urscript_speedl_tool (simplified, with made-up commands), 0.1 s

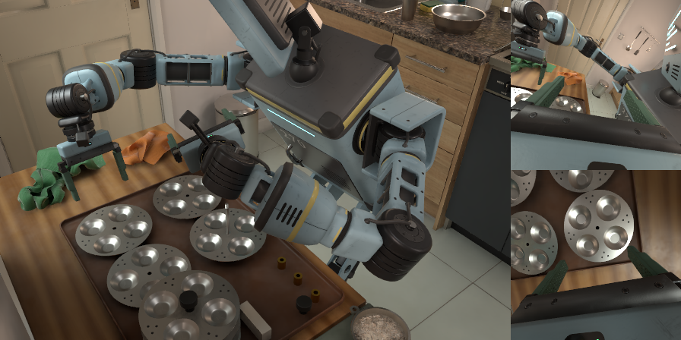R -367 696 895, 23 94 -27, -79 2 -61, 110. L -114 500 834, -33 15 93, 89 -28 36, 110. Base. Camera 796, 0 59 81, 100 0 0

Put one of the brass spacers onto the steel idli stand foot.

right: speedl(in_tool([-0.019, 0.015, 0.000, 0.01, -0.30, -0.09]), a=5)
right: rq_move(0)
left: speedl(in_tool([0.000, 0.000, 0.000, 0.00, 0.00, 0.00]), a=5)
left: rq_move(0)
set_base([0.000, 0.000, 0.00])
